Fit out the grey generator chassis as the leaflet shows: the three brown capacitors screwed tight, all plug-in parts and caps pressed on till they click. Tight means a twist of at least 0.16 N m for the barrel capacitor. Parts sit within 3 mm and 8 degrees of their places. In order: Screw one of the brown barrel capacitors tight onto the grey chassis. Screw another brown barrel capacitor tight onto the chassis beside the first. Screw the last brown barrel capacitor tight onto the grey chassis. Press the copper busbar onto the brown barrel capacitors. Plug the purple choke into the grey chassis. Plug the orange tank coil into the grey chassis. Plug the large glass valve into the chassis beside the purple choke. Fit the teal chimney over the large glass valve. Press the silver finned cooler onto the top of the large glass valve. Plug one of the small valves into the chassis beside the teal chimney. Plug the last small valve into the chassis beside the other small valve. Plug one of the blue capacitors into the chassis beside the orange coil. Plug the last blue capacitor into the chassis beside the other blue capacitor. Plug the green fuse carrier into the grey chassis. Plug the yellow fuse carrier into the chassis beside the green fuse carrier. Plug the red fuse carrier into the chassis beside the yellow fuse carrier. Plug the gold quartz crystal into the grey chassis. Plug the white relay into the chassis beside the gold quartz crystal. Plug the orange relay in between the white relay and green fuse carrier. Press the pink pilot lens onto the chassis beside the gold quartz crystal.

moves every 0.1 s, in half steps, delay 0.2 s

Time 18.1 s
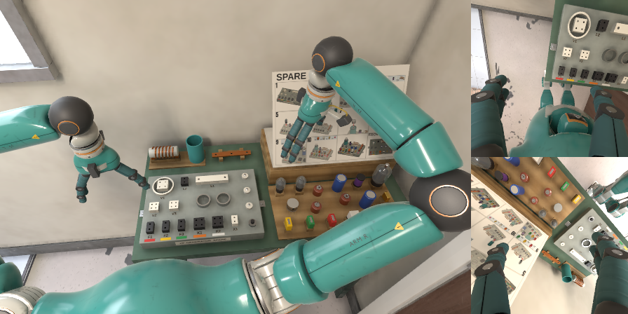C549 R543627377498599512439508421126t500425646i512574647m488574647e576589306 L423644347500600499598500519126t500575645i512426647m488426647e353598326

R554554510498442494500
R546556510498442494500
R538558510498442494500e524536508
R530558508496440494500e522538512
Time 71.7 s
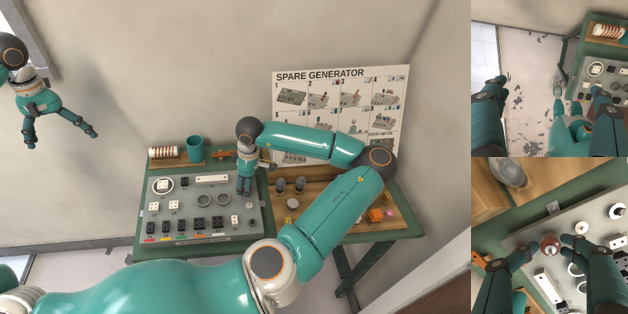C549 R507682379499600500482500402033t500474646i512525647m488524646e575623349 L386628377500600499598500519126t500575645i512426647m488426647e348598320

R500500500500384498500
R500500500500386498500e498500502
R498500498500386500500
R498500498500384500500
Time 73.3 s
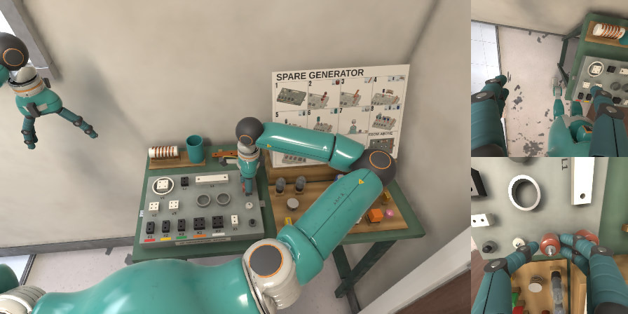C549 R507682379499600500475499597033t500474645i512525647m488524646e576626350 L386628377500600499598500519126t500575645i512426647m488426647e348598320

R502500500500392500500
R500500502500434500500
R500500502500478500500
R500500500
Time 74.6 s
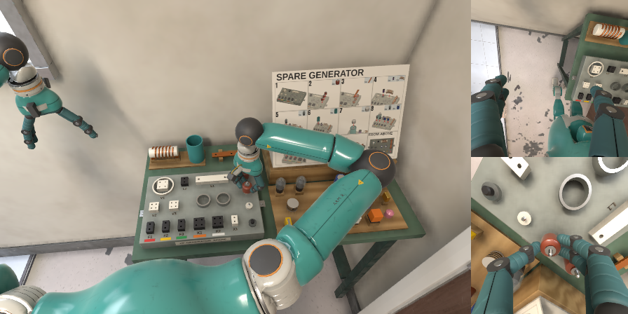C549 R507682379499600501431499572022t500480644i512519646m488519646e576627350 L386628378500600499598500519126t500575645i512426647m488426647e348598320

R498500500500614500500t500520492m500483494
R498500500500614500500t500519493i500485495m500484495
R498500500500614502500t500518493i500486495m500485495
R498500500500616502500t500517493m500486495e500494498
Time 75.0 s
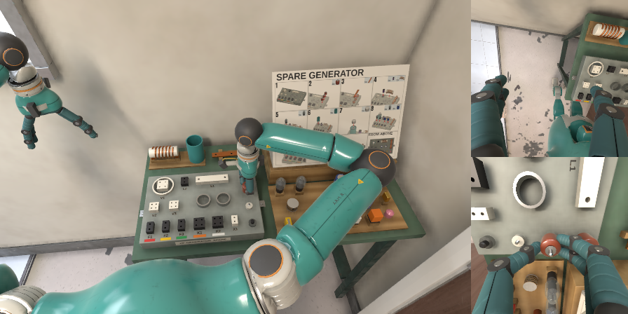C549 R507682379500600501498499600022t500480644i512519646m488519646e575626350 L386628377500600499598500519126t500575645i512426647m488426647e348598320

R498500500500614500500t500515494i500488496m500487496
R498500500500614500500t500514495
R498500500500614500500i500489496m500488496e502492498
R500500500500614500500t500513495
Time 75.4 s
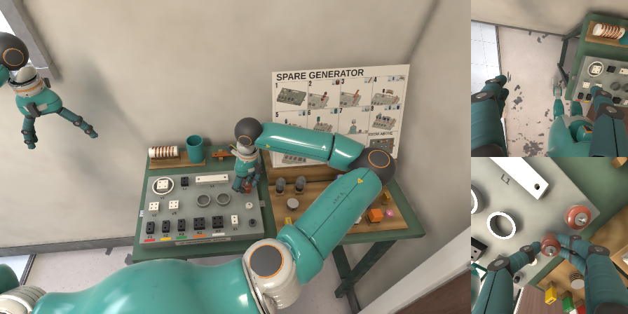C549 R506682379500600501575500567022t500480644i512519646m488520646e575625350 L386628377500600499598500519126t500575645i512426647m488426647e348598320

R500500500500616500500m500489496
R500500500500616502500i500490497
R500500500500614502500t500512496
R500500500500614500500e498494500
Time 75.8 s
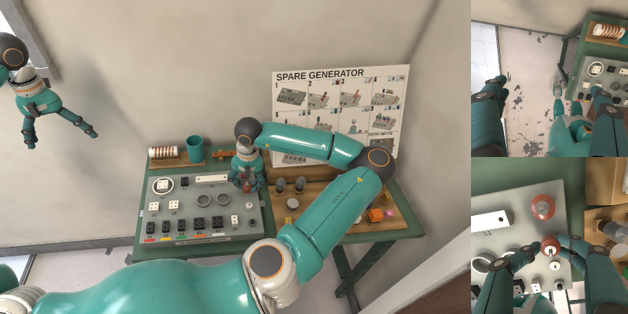C549 R506682379500600501599501486022t500480645i512519646m488520646e575624350 L386628378500600499598500519126t500575645i512426647m488426647e348598320

R500500500500616500500m500489497
R500500500500616500500
R500500500500614500500
R500500500500614500500e500494498
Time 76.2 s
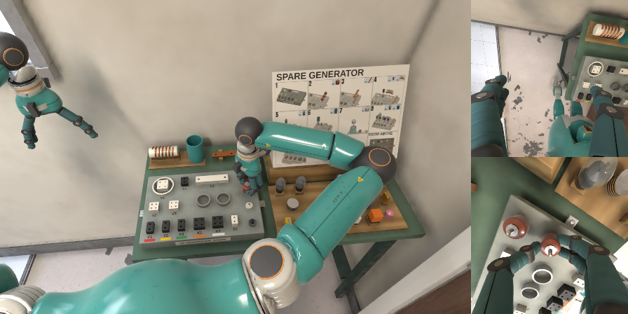C549 R506682379499600501554501416022t500479645i512519646m488519646e575624350 L386628377500600499598500519126t500575645i512426647m488426647e348598320

R500500500500614500500t500511496i500491497m500491497
R500500500500616500500i500492497
R500500500500614500500m500492497
R500500500502614500500e500494498
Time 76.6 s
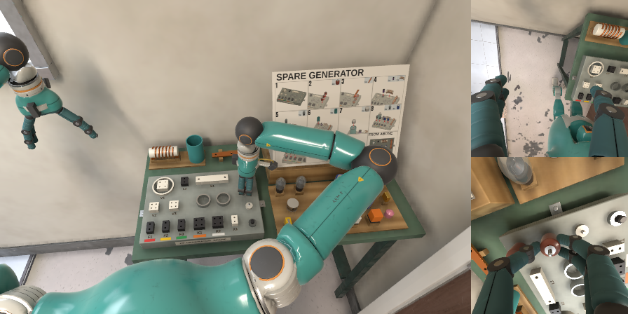C549 R507682379499600500461500408023t500479645i512519646m488519646e575623349 L386628377500600499598500519126t500575645i512426647m488426647e348598320

R500500500502614500500
R500500498500616500500t500512495i500491497m500491497
R500500498500608500500
R500500500500566500500t500513495m500490497e500492498
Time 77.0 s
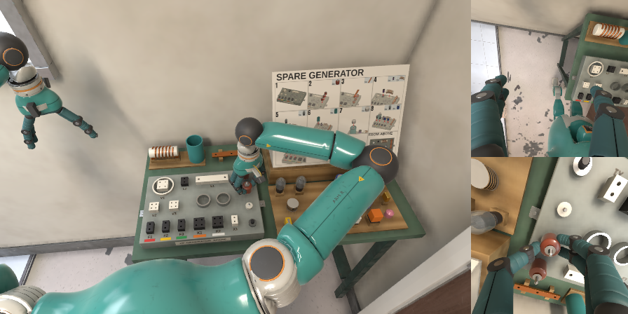C549 R507682379499600501408500460023t500479645i512519646m488519646e575622349 L386628377500600499598500519126t500575645i512426647m488426647e348598320

R500500500500524500500t500515495i500490497m500489497
Rt500516494i500488496m500488496
hold
Rt500512496i500491497m500491497
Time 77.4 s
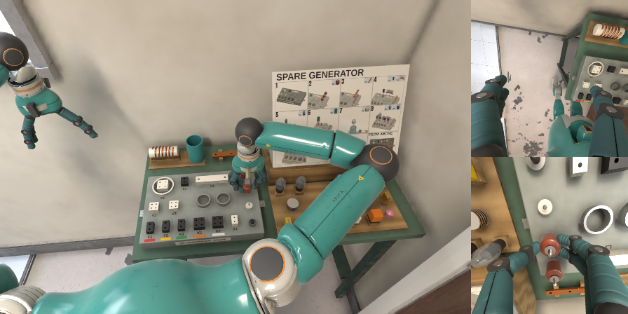C549 R507682379500600501400500500022t500479645i512519646m488519646e575621349 L386628377500600499598500519126t500575645i512426647m488426647e348598320

R500500500500498502500t500504499i500497499m500497499
R502500500498496502500t500499500i500501500m500501500
R502500500498492500500t500498500i500502500m500502500
R500500500500480500500t500498500i500502500m500502500
R500500502500446500500t500498500
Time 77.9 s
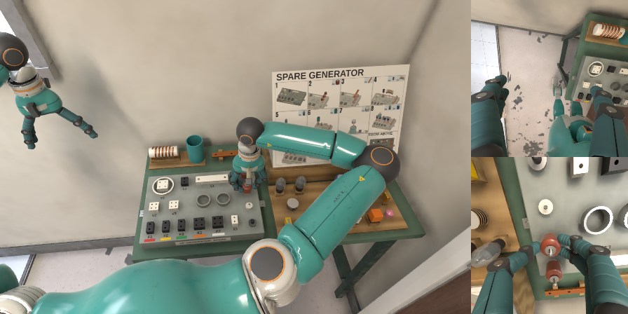C549 R507682379499600500400499498025t500478645i512520646m488521646e575621348 L386628377500600499598500519126t500575645i512426647m488426647e348598320

R500500502500410500500
R500500502500394500500t500500499
R500500502502392500500t500501500
R498500500500390500500e500496500
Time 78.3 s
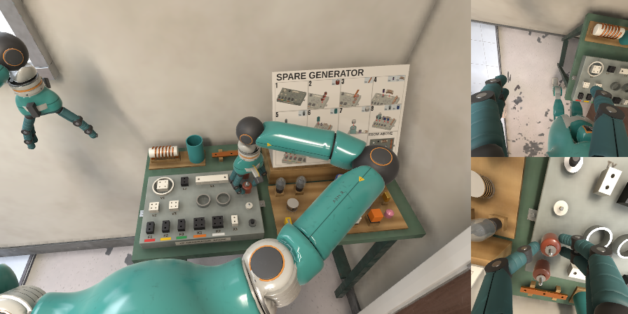C549 R507682379499600500419499442029t500476645i512522646m488522646e575622349 L386628377500600499598500519126t500575645i512426647m488426647e348598320

R498500500500388500500
R498500502500390502500t500499500i500501500m500501500
R498502500500390500500
R498500500502390500500
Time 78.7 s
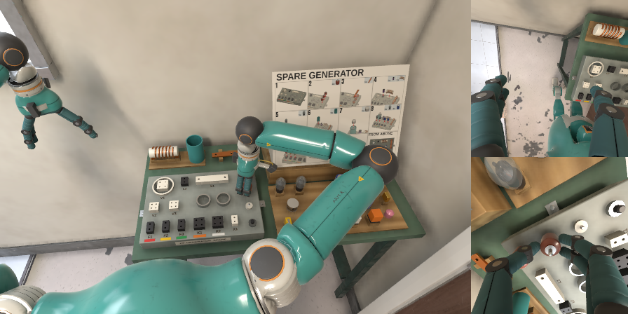C549 R507682379499600500478500402028t500477645i512522646m488522646e575622349 L386628377500600499598500519126t500575645i512426647m488426647e348598320

R500500498502390500500i500501500m500501500
R500500498500390500500t500499500e500500500
R498500500500390500500i500501500
R498500500500390500500
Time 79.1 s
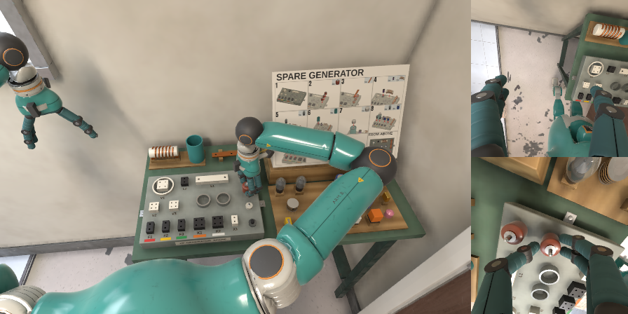C549 R506682379499600500565501424031t500476645i512523646m488524646e575624350 L386628377500600499598500519126t500575645i512426647m488426647e348598320

R500500498500390500500
R500500498500390500500e502498498
R500500498500398500500
R500498500500436502500
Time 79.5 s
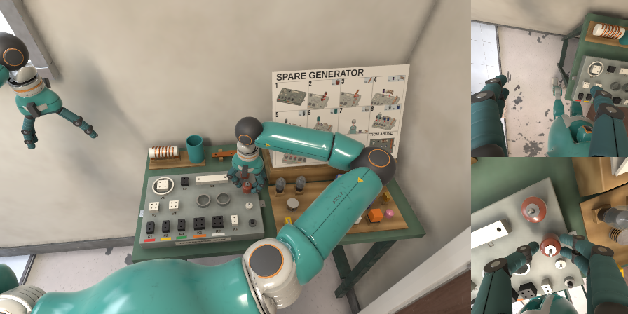C549 R506682379499600500600501497032t500475645i512524646m488524646e575624350 L386628377500600499598500519126t500575645i512426647m488426647e348598320

R500500500500478502500
hold
hold
R498500500502502498500t500503500i500497500m500496500
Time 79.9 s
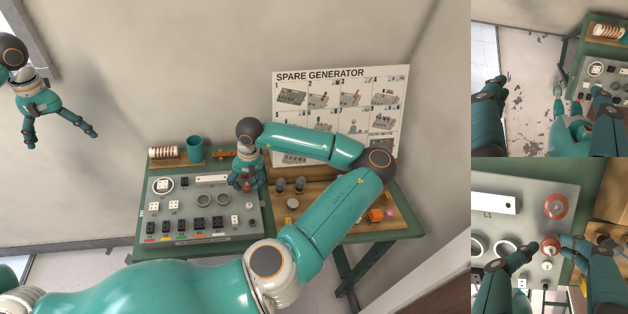C549 R506682379498600500597502525032t500475645i512524646m488524646e575624350 L386628377500600499598500519126t500575645i512426647m488426647e348598320

R498500500502504498500i500496500
R500500500500508498500t500504500i500496500m500496500
R500500500500518500500t500504500i500496500m500501500
R498500500500548500500t500505499i500496499m500495499
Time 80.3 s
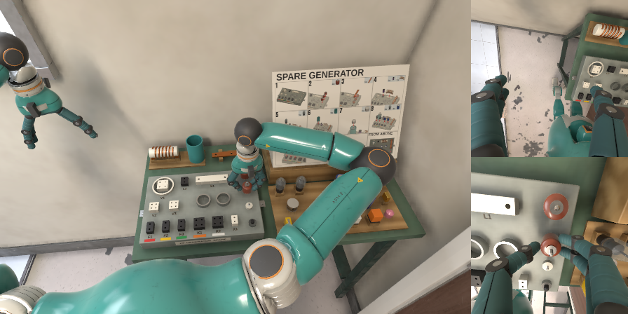C549 R506682379500600501598500522026t500478645i512521646m488521647e575624350 L386628377500600499598500519126t500575645i512426647m488426647e348598320

R500500502500580500500t500517493i500486495m500485495
R500500502500596500500t500526487i500478491m500476491
R500500502500600500500t500520491i500483494m500482494
R500500502500598500500t500521491i500483494m500482494e500490498
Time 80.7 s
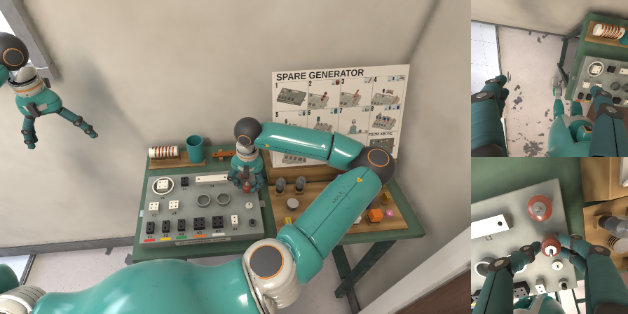C549 R506682379500600501598501480022t500480645i512520646m488520646e575625350 L386628377500600499598500519126t500575645i512426647m488426647e348598320

R500500500502598502500
R500500500502600500500i500482494m500482493
R500500500500598500500t500522490i500481493m500481493
R500500500500586500500t500524489m500480492
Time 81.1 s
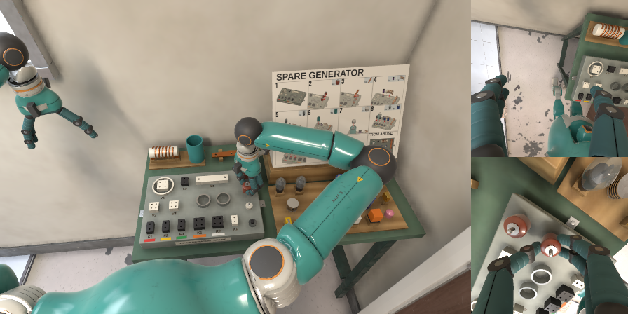C549 R506682379500600501550501413022t500480644i512519646m488519646e575623350 L386628377500600499598500519126t500575645i512426647m488426647e348598320

R500500500500576502500t500525488i500480492m500479492
R500500500500574502500t500526487i500479491m500478491
R500500500500574500500t500526488i500479492e500492498
R500500500502572500500
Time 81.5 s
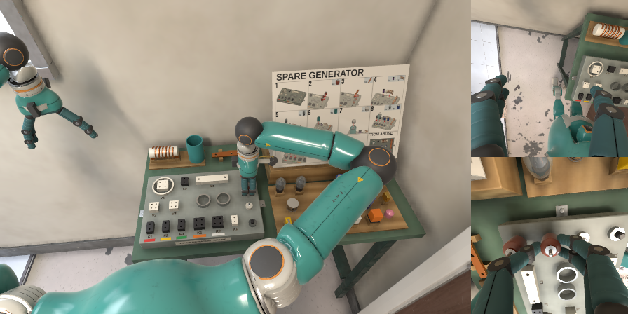C549 R507683379499600500491500400021t500480644i512519646m488519646e575624350 L386628377500600499598500519126t500575645i512426647m488426647e348598320

R500500500502566500500
R500500500500542500500
Rt500525488i500480492m500479492
hold
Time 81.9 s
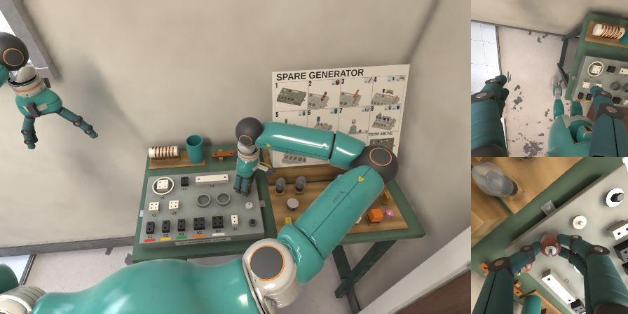C549 R507683379499600501450500413021t500480644i512519646m488519646e575623349 L386628377500600499598500519126t500575645i512426647m488426647e348598320

hold
R498498500t500513495i500490497m500489497
Rt500501500i500499500m500499500
R498496500t500499500i500501500m500501500
R500494500t500498500i500503500m500503500
R500482500t500497500i500504500m500504500
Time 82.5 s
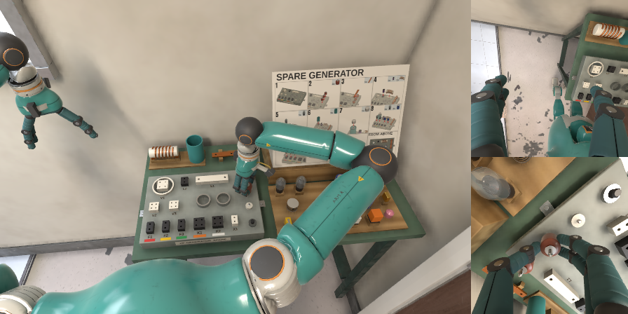C549 R507682379499600500448500414023t500479645i512519646m488520647e575623349 L386628377500600499598500519126t500575645i512426647m488426647e348598320

R502466500t500495500i500506500m500506500
R508450498500494500500t500495500m500505500
R520444498500480500500i500504500m500504500
R548456496500454500500
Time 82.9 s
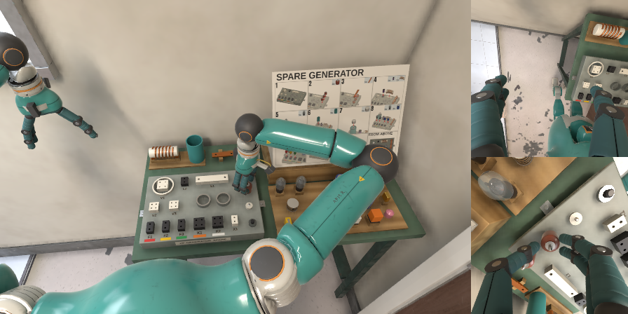C549 R507677379499600501448500414033t500474645i512525646m488525647e575621348 L386628377500600499598500519126t500575645i512426647m488426647e348598320

R574474496500428498500
R586486494500416498500t500499500
R588492494498412500500
R586492494498412500500
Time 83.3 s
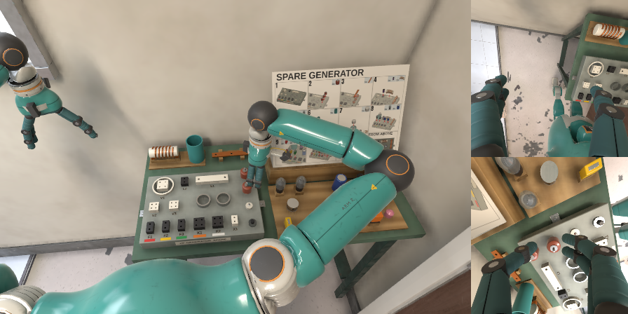C549 R517669379499600501478501402038t500472645i512527646m488528647e581619341 L386628377500600499598500519126t500575645i512426647m488426647e348598320

R586494494500410498500
R588500494500410498500
R588504494500412498500e520496434
R586506494500412500500e516500440
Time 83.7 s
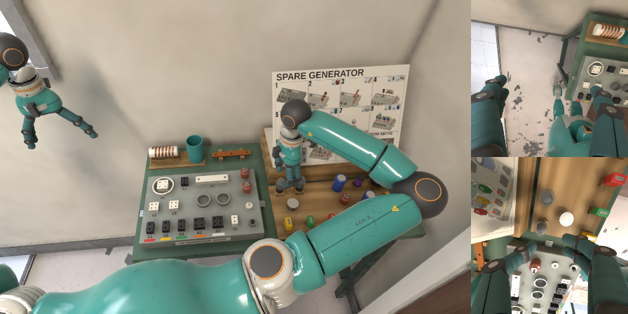C549 R538667377500600501551501414039t500471645i512528646m488528647e589617321 L386628377500600499598500519126t500575645i512426647m488426647e348598320

R586508494500410500500e514502442
R588512496500410498500
R588516496500412498500
R586518494500412500500
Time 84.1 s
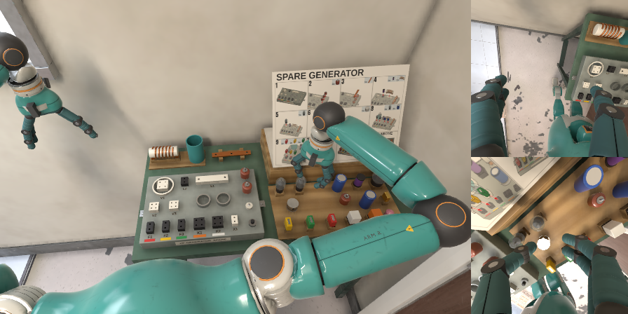C549 R555668376499600501590501456039t500471645i512528646m488528647e592617311 L386628377500600499598500519126t500575645i512426647m488426647e348598320

R584518494500414500500
R576520496500422498500e504508474
R566524496500432498500
R546530498500450498500
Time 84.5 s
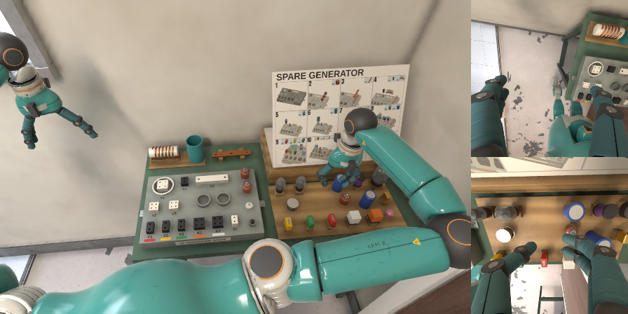C549 R576673374499600501596500526039t500471645i512528646m488528647e593617301 L386628377500600499598500519126t500575645i512426647m488426647e348598320

R530534498502470498500
R514532500500486500500
R504524500
R498512500500498500500
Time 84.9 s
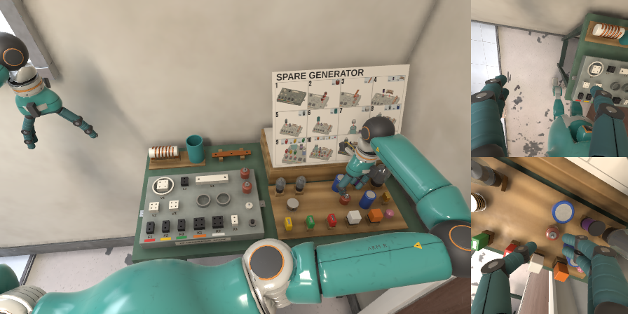C549 R585678374500600502584499555039t500471645i512528646m488528647e593617299 L386628377500600499598500519126t500575645i512426647m488426647e348598320

hold
hold
hold
hold
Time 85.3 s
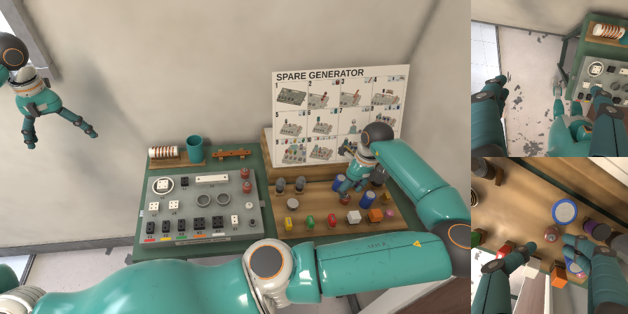C549 R585682374500600501582499557039t500471645i512528646m488528647e593617300 L386628377500600499598500519126t500575645i512426647m488426647e348598320

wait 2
R502506504
R502514506502498500500
R500522506
R500528502
R500534500
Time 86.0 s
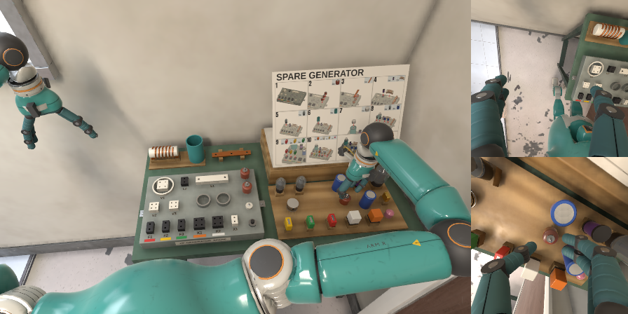C549 R586684375500600502582499557039t500471645i512528646m488528647e593617300 L386628377500600499598500519126t500575645i512426647m488426647e348598320

R500534500
R500528500
R500518500
R500508500
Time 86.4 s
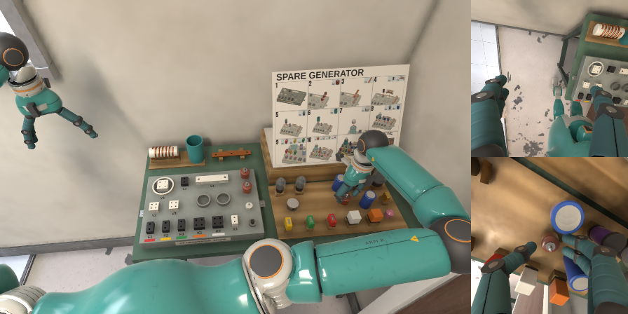C549 R586690375500600502582499557039t500471645i512528646m488528647e593617301 L386628377500600499598500519126t500575645i512426647m488426647e348598320

hold
hold
hold
Rt500504500i500495500m500495500
hold
